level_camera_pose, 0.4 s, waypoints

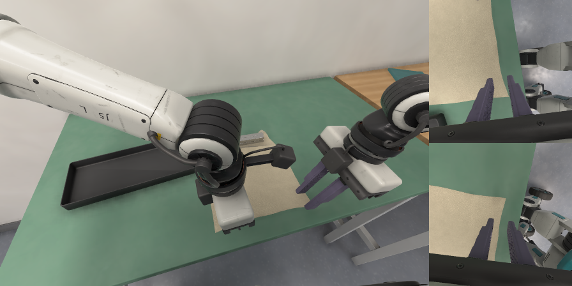R 216 392 188, -19 98 -4, 22 1 -98, 28. L 44 393 149, 18 98 5, 22 0 -97, 28. Base. Camera 452, 0 74 67, 100 0 0
R554598297481598496522501402028 L511598287518598505522500403028 B500500500

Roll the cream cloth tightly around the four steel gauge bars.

R554609298481598496522500402028 L511609287518598504522500403028
